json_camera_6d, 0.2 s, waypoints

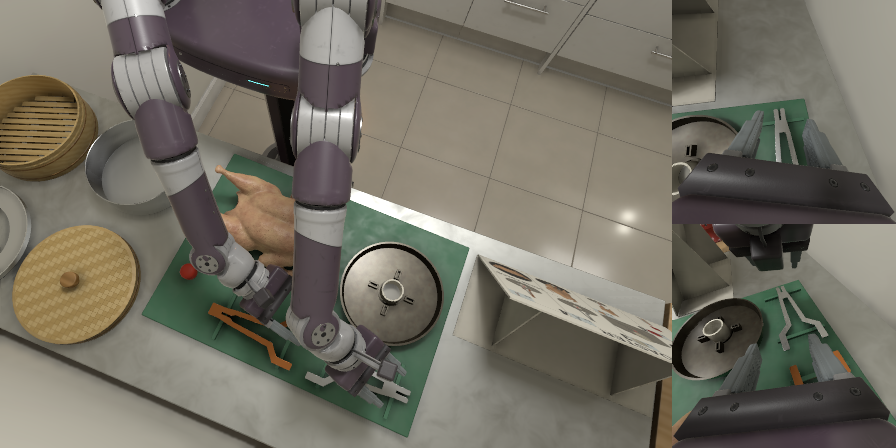R -58 187 775, 68 63 38, -56 78 -29, 66. L 88 281 716, 55 62 56, -64 74 -20, 56. Base. Camera 891, 2 -33 -94
{"right": {"position": [-0.058, 0.187, 0.775], "rotation": [0.478, 0.018, -0.878, -0.560, 0.776, -0.289], "gripper": 0.066}, "left": {"position": [0.088, 0.281, 0.716], "rotation": [0.543, 0.248, -0.803, -0.639, 0.742, -0.203], "gripper": 0.056}, "base": [0.000, 0.000, 0.000]}

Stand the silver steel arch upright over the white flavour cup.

{"right": {"position": [-0.058, 0.187, 0.775], "rotation": [0.477, 0.018, -0.878, -0.559, 0.778, -0.288], "gripper": 0.066}, "left": {"position": [0.109, 0.302, 0.736], "rotation": [0.581, 0.058, -0.812, -0.465, 0.842, -0.273], "gripper": 0.056}, "base": [0.000, -0.001, 0.000]}
